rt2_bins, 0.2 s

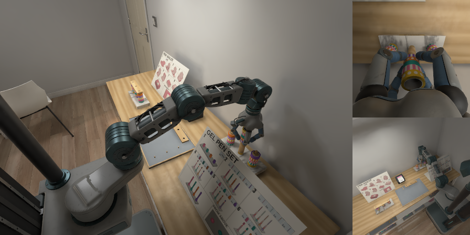R 740 -15 135, 0 0 -100, 70 71 0, 36, tips 0 -27 157, 28 0 157, 0 28 157, -27 0 157. Base. Camera 218 -404 757, 31 71 -64, 89 -44 -5

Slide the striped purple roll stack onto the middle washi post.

0 128 128 120 128 128 128 221 128 128 128 128 128 128 128 128 128 128 128 128 128 128 128
